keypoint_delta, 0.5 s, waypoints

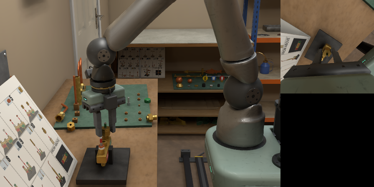R -105 451 935, 0 100 1, 81 0 59, 33. Base. Camera 549, -1 35 94, 100 2 0

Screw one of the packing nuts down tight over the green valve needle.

R501500501553500478442500518
